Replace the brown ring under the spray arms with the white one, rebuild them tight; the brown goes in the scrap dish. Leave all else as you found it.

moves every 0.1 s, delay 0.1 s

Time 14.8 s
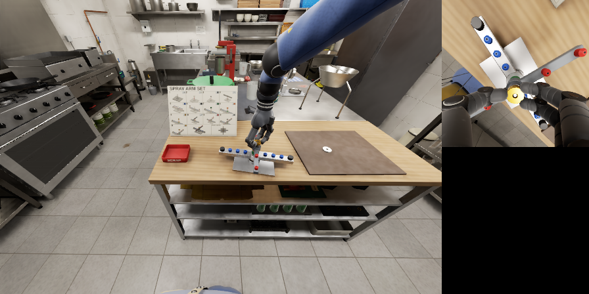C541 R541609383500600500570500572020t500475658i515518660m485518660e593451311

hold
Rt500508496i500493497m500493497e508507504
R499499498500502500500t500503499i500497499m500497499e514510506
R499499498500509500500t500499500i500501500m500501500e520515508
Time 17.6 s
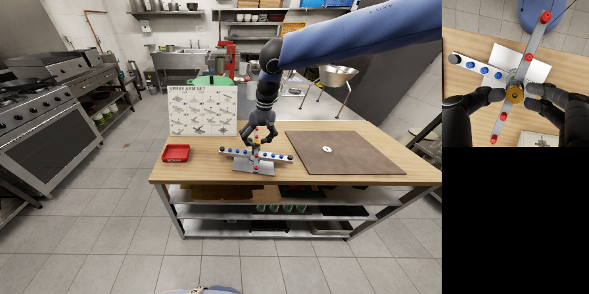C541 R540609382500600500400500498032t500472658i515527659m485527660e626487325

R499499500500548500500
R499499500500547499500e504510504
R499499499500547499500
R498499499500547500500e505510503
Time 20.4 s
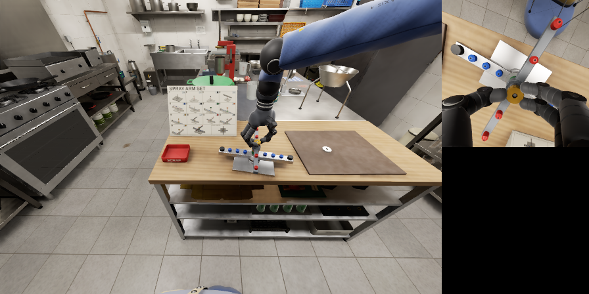C541 R540609382500600500406500465021t500474658i515517659m485518660e623482323

R498498499500450500500
R498498498500450500500e492490497
R498498498500450500500
R498499498500450500500e492489497
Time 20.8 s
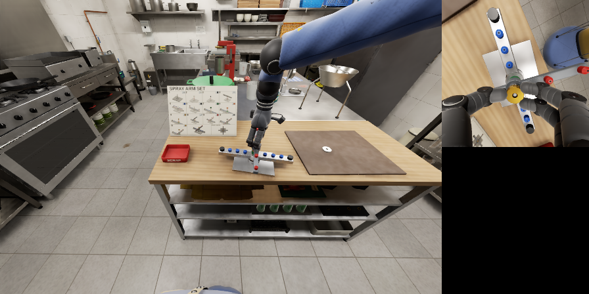C541 R540609382500600500454500411021t500474658i515517660m485518660e620477321

R498499498500450500500
R498498498500450500500e491489496
R498499498500450500500
R498499498500450500500e490489496
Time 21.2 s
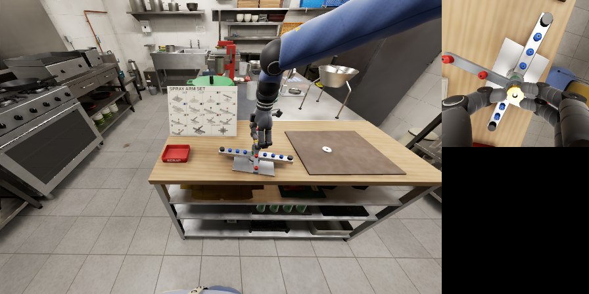C541 R540609382500600500527500404021t500475658i515517660m485518660e616472319

R498499498500450500500
R498499498500450500500e490489496
R499498498500450500500
R499499498500450500500e490489496
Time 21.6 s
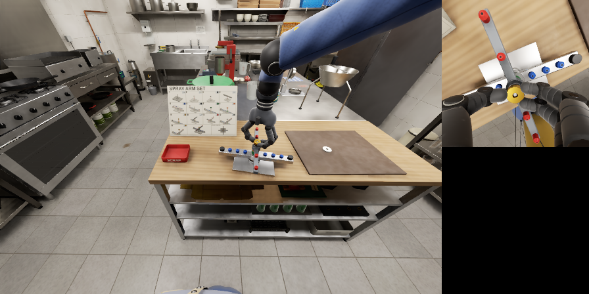C541 R540608382500600500585500447021t500475658i515518660m485518660e612467317

R499499498500450501500
R499498498500450501500e489489496
R498499498500450500500
R498499499500451500500
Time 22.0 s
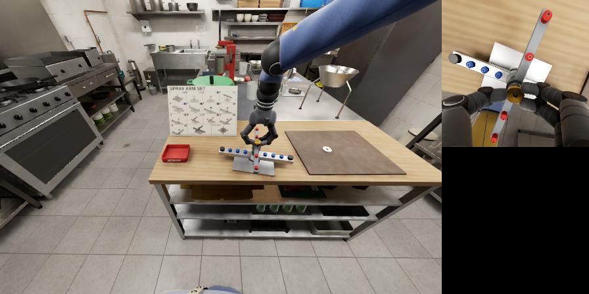C541 R541608382500600500599500510021t500475658i515518660m485518660e607461315

R499499499500453500500e488491496
R499499499500468500500i500493498m500492496
hold
hold
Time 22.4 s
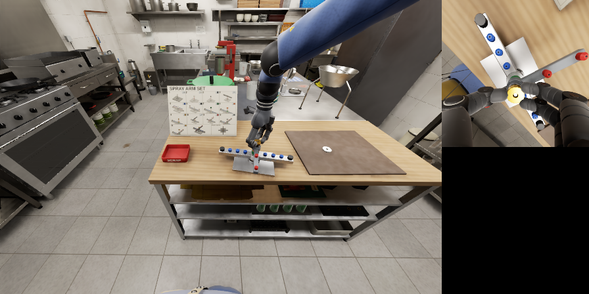C541 R541608382501600500567500574021t500475658i515518660m485518660e601457313

hold
Rt500505498i500496499m500495498e506505503
R499499499500502500500t500501500i500499500m500499500e512509505
R499499499500508500500t500499500i500501500m500501500e518516507
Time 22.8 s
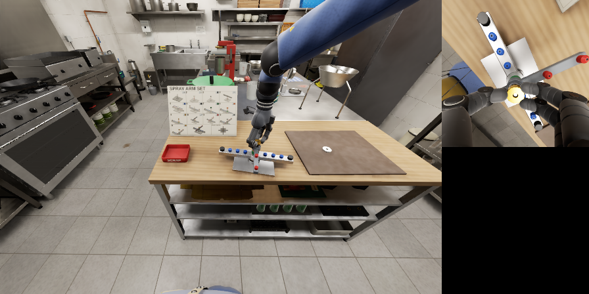C541 R541608382500600500566500575021t500475658i515518660m485518660e602457314

R498499498500517500500t500498500i500503500m500502500e522521509
R499499498500532500500t500497499i500504499m500503499
R499499499500544500500t500495500i500507500m500506500
R498499499500549499500t500496500i500506500m500506500
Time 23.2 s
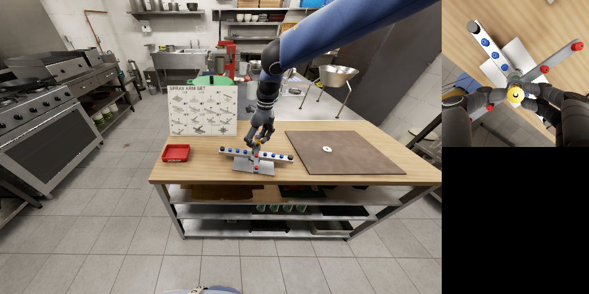C541 R541608382500600500584500554026t500473659i515522660m485521660e610464316

R498499499500549499500t500501500i500504500m500504500e510513507
R498499499500549499500t500502500i500501500
R499499499501549499500
R499500499500548500500t500501500e511514505
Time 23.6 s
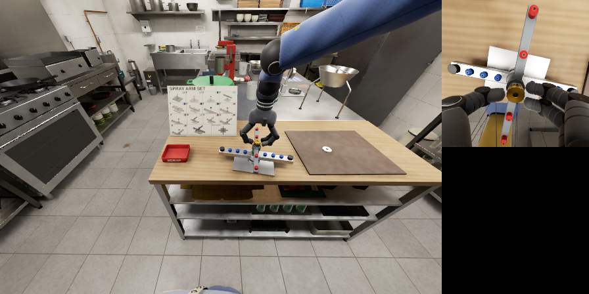C541 R540608382500600500599500484033t500471658i515527660m485526660e615470318

R499499499500548500500
R498498499500548499500
R498499499500548499500e508513506
R498499499500548500500
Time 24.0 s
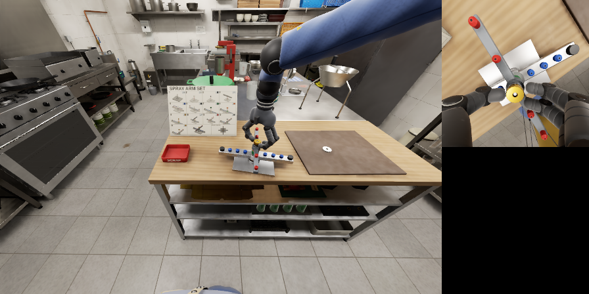C541 R540608382500600500563500423032t500472658i515527660m485526660e619475320

R499499499500548500500e508512505
R499499499500548499500
R499498499500547499500
R498499499500548500500e507512504
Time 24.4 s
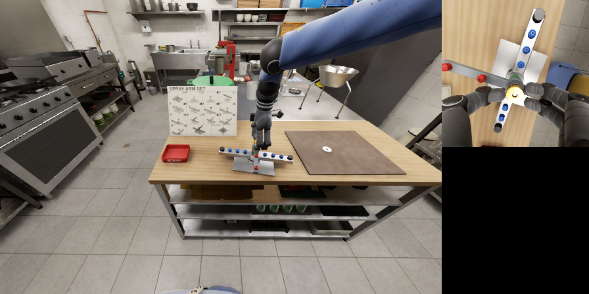C541 R540609382500600500506500400033t500472659i515527660m485526660e622480322

R499499499500548500500
R498498499500548499500
R499499500500548499500e505512505
R499499500500547500500
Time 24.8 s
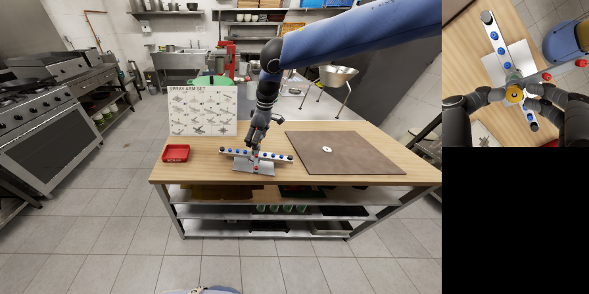C541 R540608382500600500438500421033t500472659i515527660m485526660e625484324

R499499499500547500500t500501500e506511503
R499499499500548499500
R498499499500548499500
R499499499500548500500e506512504
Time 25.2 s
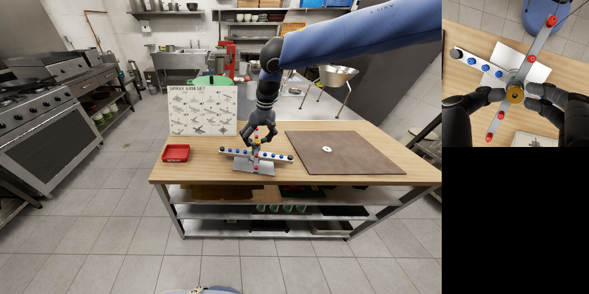C541 R540608382500600500402500481032t500472659i515527660m485526660e626488325

R499498500501548500500
R499499499500547500500e504510503
R499499499500547500500
R499498499500548499500
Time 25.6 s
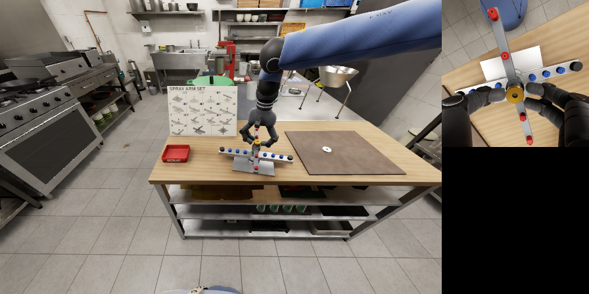C541 R540609382500600500419500558032t500472659i515527660m485526660e629493326

R499499499500548499500e504511504
R499499499500547500500
R499499499500541500500e504508502
R499499499500522500500
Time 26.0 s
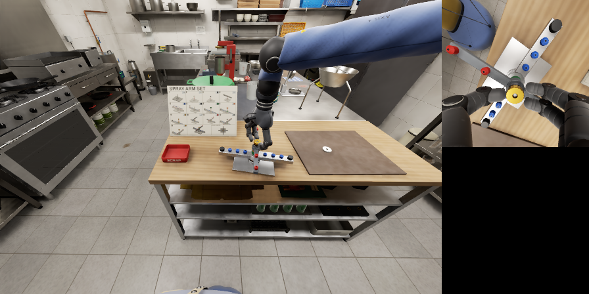C541 R540608382500600500477500597032t500472659i515527660m485526660e630497327

hold
hold
Rt500502500i500497500m500498500e499498499
Rt500505500i500495500m500495500e497493497
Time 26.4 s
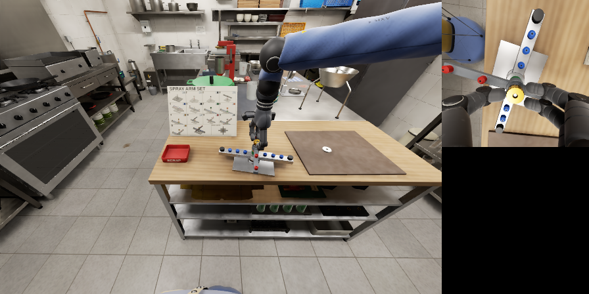C541 R540609382500600500496500600032t500472659i515527660m485526660e631498328

R499498499500498500500t500501500i500495500e496490497
R499498499500497500500t500499500i500495500m500495500e497491497
R499499500500492500500i500495500m500495500e498494498
R499499500500484500500i500495500m500495500
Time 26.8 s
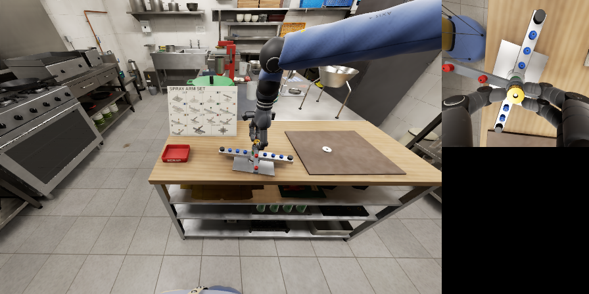C541 R540608382500600500494500600026t500473659i515522660m485522660e629493326

R499498499501471500500t500502499i500499499m500499499
R498498499501459500500t500506497i500498498m500498498e497493498
R498498499500453500500t500510496i500495497m500496497
R498498499500452500500i500494497m500494497e495492498
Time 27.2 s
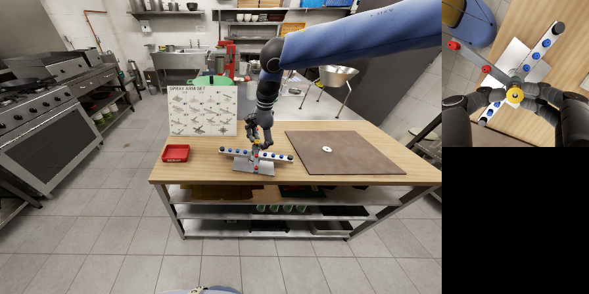C541 R540608382500600500463500593024t500473659i515519660m485519660e628490325

R498498499500453500500t500510496i500493497m500493497
R498498499500454500500m500493498e495492497
R498498499500455500500e499499500
R498498499500455500500
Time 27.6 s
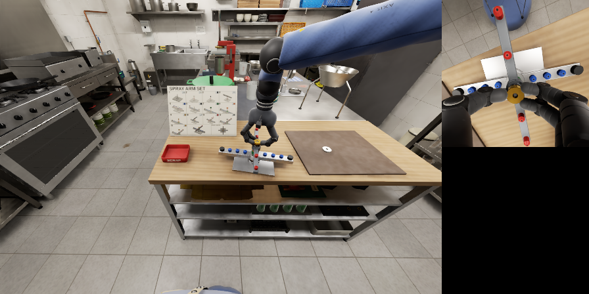C541 R540608382500600500411500546021t500475658i515518659m485519659e625486324

R498499499500454500500
R498498498500453500500e495491497
R498498498500452500500
R498498498500452500500e494490497
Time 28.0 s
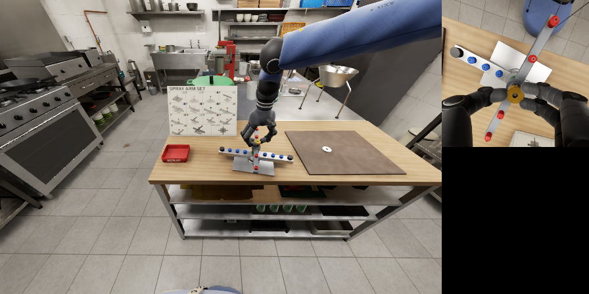C541 R540609382500600500402500479021t500475658i515518659m485518660e624484323

R498499498500452500500
R498499498500452500500e493491497
R498499498500452500500
R498498498500452500500e493490497
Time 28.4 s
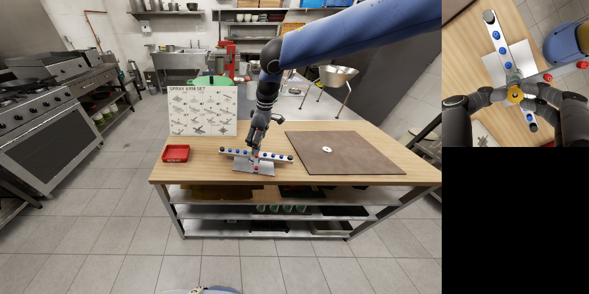C541 R540608382500600500448500415021t500475658i515518659m485518660e622479322

R498499498500452500500
R498499498500452500500e493490497
R499499498500452500500
R499499498501453500500e492490496
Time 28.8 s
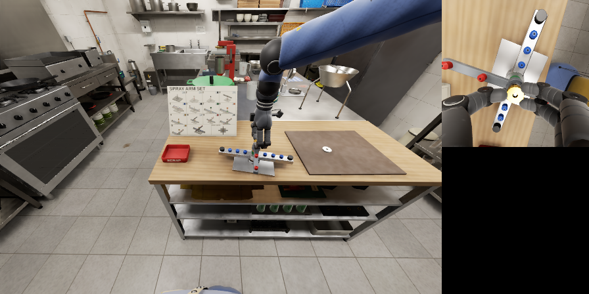C541 R540608382500600500509500400021t500475658i515518659m485518660e618475320

R499499498500452500500
R499498498500451500500e491490496
R499499498500450500500
R499499498500449500500e490489496
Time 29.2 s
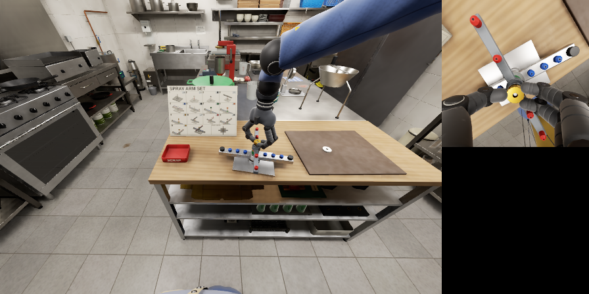C541 R540608382500600500572500430021t500475658i515518659m485518660e614470318

R499499499500450501500
R499499499500450501500e490489496
R499499499500450500500
R499499499500450500500
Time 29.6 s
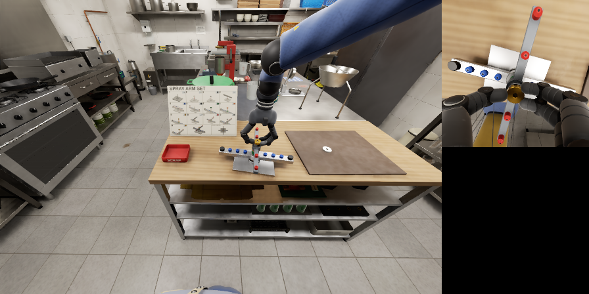C541 R540608382500600500600500508020t500475658i515518659m485518660e610464316

R499499499500450500500e489490496
R499499499500458501500
R499499499500478500500
R499499499500493500500
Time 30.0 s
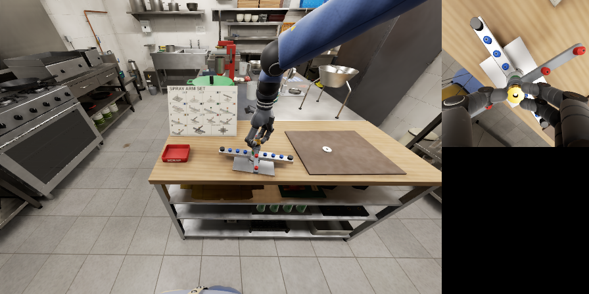C541 R541608382501600500575500566021t500476658i515519659m485518660e604459314

hold
hold
Rt500505498i500496499m500495498
R499499499501502500500t500501500i500499500m500499500e508508504
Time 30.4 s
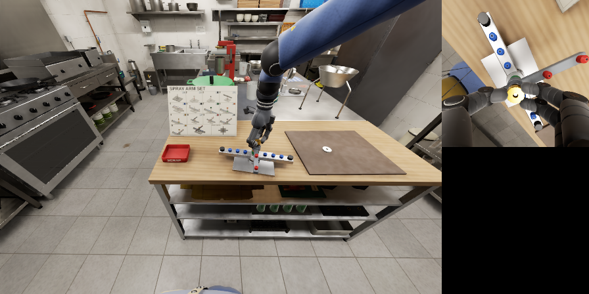C541 R541608382500600500566500575021t500476658i515519659m485518660e604459314

R499499499501508500500t500499500i500501500m500501500
R499499499500517500500t500498500i500502500m500502500
R499499499500532500500t500497500i500504500m500503500
R498499499500544500500t500496500i500506500m500507500
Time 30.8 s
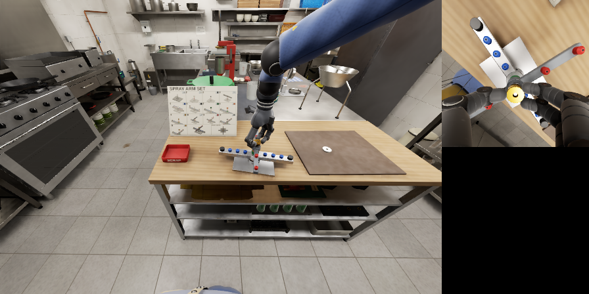C541 R541608382500600500579500561025t500473659i515521660m485521660e607461315

R499499498500549500500i500506500e512514507
R499499499500550500500t500499500i500504500m500504500
R498499499500550499500t500501500i500501500
R499499499500548499500t500502500e509513506
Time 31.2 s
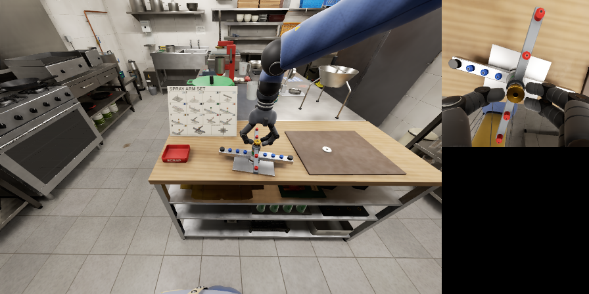C541 R541608382500600500600500492034t500470659i515527660m485527660e613467317

R498498499500548500500
R498499498500547500500e510513505
R499499499500547499500
R499499499500548499500
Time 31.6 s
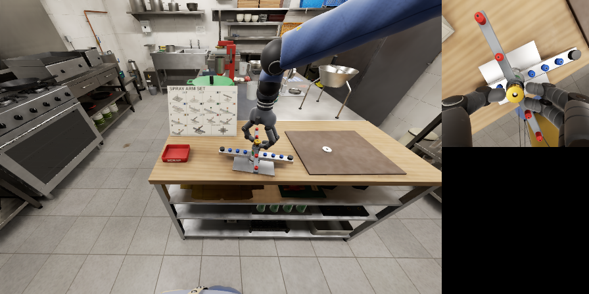C541 R540608382500600500570500429032t500472659i515526660m485527660e617472319

R499499499500548500500e509513505
R499499499500548500500
R498498499500548499500
R498499499500548499500e506512506
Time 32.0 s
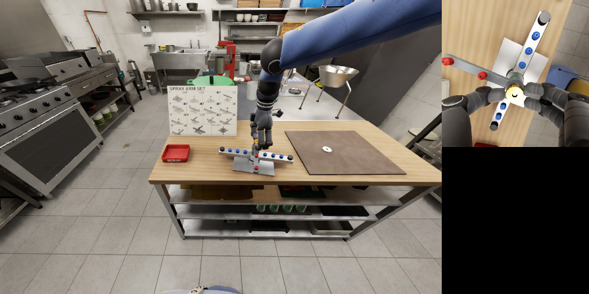C541 R540608382500600500505500400032t500472659i515526660m485527660e620477321

R498499500500548500500
R499499499500548500500e507512504
R499499499500548500500
R499498499500548499500
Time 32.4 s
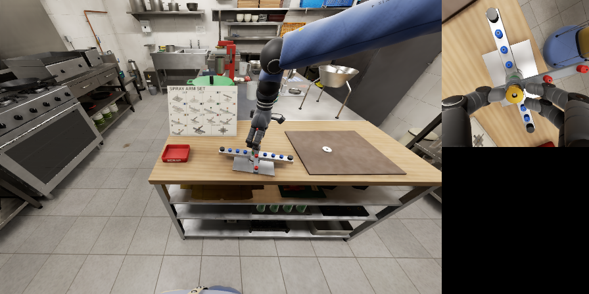C541 R540608382500600500438500422032t500472659i515526660m485527660e623481322

R499498500500548499500e505512505
R498499500500547500500
R498499500500547500500e505511504
R499499499500548500500
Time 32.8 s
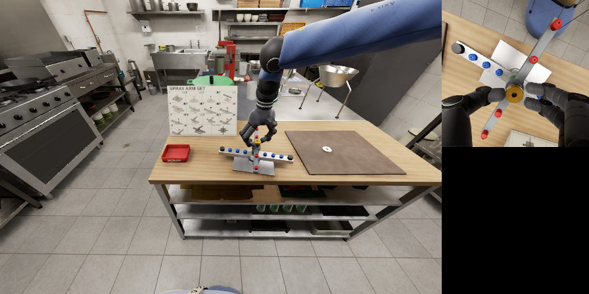C541 R540608382500600500402500482033t500472659i515526660m485527660e626486324

R499499499500548499500e505511504
R499499499500548499500
R498498500500548500500e505511504
R499499499500548500500
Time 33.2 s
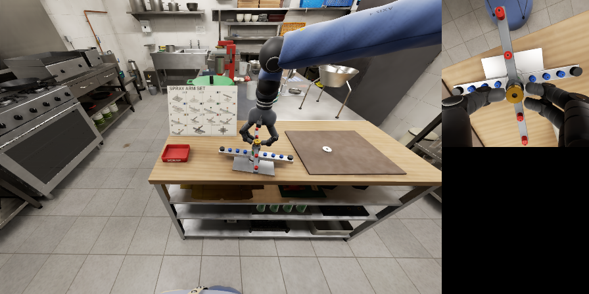C541 R540608382500600500414500551032t500472659i515526660m485527660e627490326

R499499499500548500500e505511503
R499499499500547499500
R499499499500548499500e504510503
R499499499500540500500
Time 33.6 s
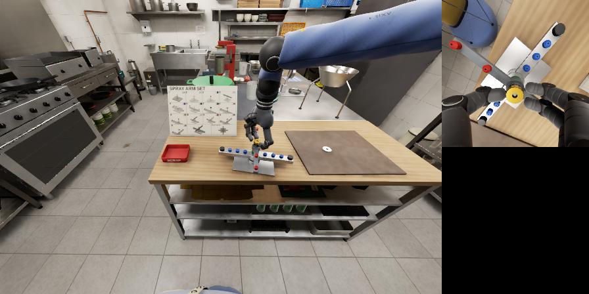C541 R540608382500600500461500592032t500472659i515526660m485527660e629494327

R499499499500522500500
hold
hold
Rt500502500i500498500m500497500e499495498
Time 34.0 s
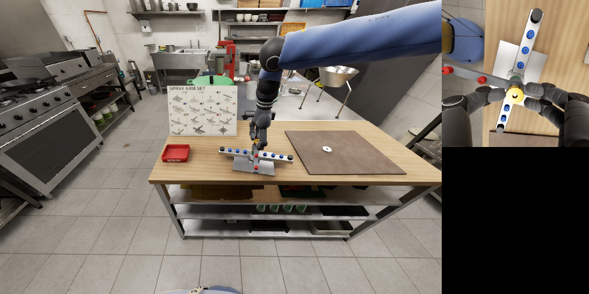C541 R540608382500600500498500600032t500472659i515526660m485527660e630497327

R499499499500498500500t500505500i500495500m500495500e498491497
Rt500501500m500495500e497490496
R499499499500497500500t500499500i500495500m500495500e497490496
R499499499500492500500i500495500m500495500
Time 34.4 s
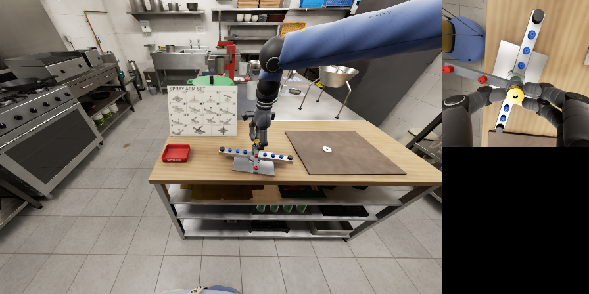C541 R540608382500600500496500600027t500474659i515523660m485523660e629493326

R499498499501484500500i500495500m500495500
R499499499500471500500i500495500m500500499
R499499499500459500500t500503499i500499500m500498499e496493498
R498499499500452500500t500507497i500497498m500496498
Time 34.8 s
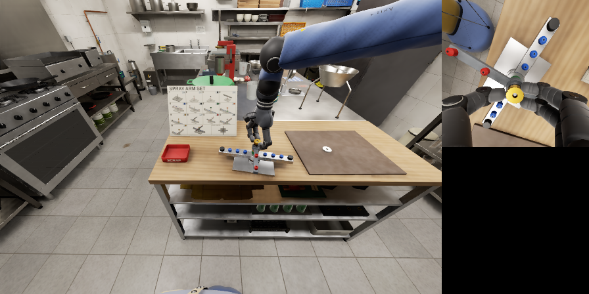C541 R540608382500600500464500593024t500472659i515518661m485519660e628490325

R498498498500451500500t500510496i500494496m500493497e496491497
R499498499500453500500t500510496i500493496m500493497
R499498499500454500500t500510496i500492497m500492497e500499500
R499498499500455500500
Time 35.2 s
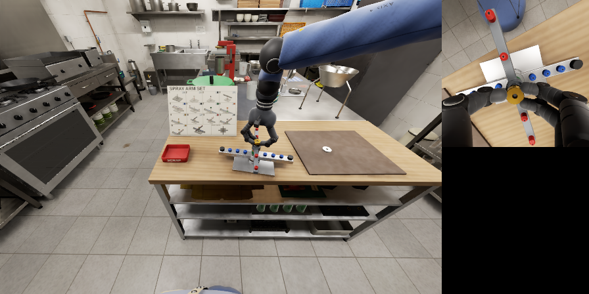C541 R540608382500600500412500547021t500475659i515518660m485518660e625486324

R498498499500454500500
R498498499500453500500e495492497
R498498499500452500500
R498498499500452500500e494490497
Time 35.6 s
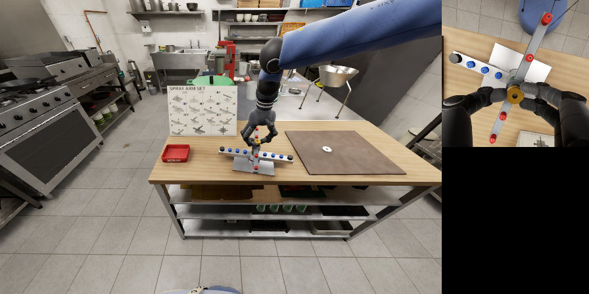C541 R540608382500600500402500479021t500475659i515517660m485518660e624484323

R498498499500452500500
R498498499500452500500e494490497
R498498499500452500500
R498498499500453500500e494490496
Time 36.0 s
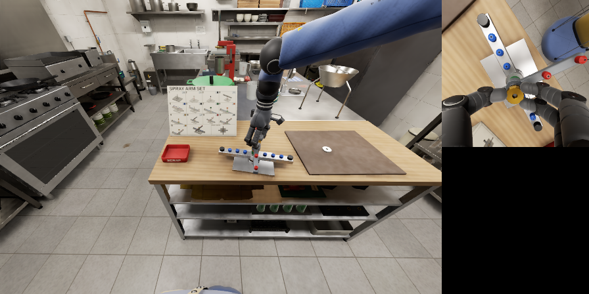C541 R540608382500600500441500420020t500475659i515517660m485518660e621479322

R498498499500452500500
R498498499500452500500e492489496
R498498498500452500500
R498498498500452500500e492490497
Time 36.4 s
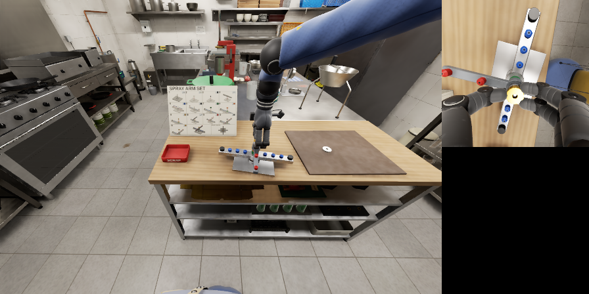C541 R540608382500600500507500400020t500475659i515517660m485518660e618474320

R498499498500451500500
R498498498500451500500e491489496
R498498498500451500500
R498499498500450500500e490489496
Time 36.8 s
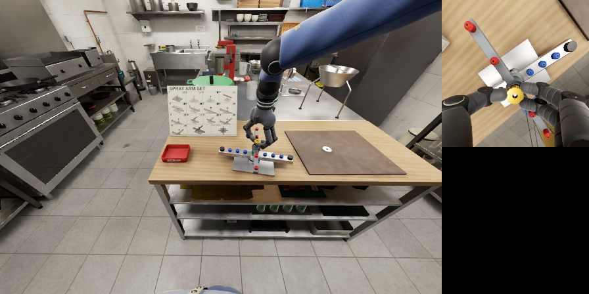C541 R541608382500600500572500431021t500475659i515518660m485518660e614469318

R498498498500450501500
R498498498500450500500e489489496
R498499498500449500500
R498498498500450500500e488489496
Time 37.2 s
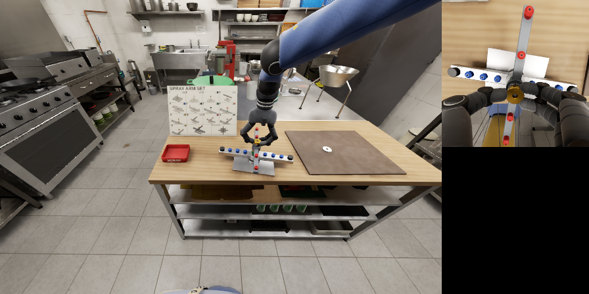C541 R540608382500600500599500489020t500475659i515518660m485518660e609464316

R499499498500449501500
R499499498500449500500e487489496
R499498498500458500500
R499499498500477500500
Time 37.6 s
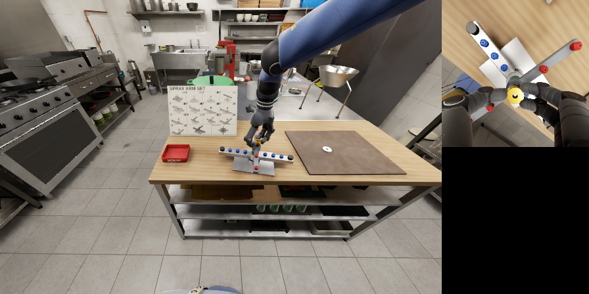C541 R541608382500600500575500566020t500475659i515518660m485518660e604459314

Rm500491495
hold
hold
Rt500506498i500495498m500495498
R499499498500502500500t500501500i500499500m500499500e510509504
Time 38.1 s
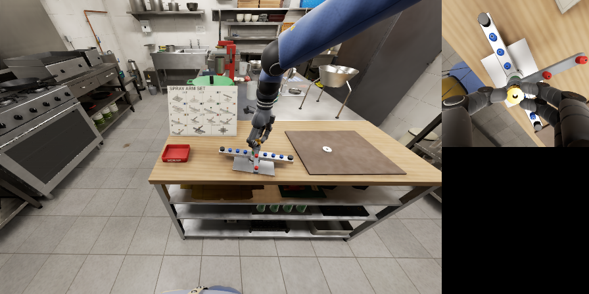C541 R541608382500600500566500575020t500475659i515518660m485518660e602457313

R499499498500509500500t500499500i500501500m500501500e519517508
R499499498500518500500t500497500i500502500m500502500e523522510
R499499498500532500500t500496499i500503499m500503499
R499499498500544499500t500495499i500507499m500507499
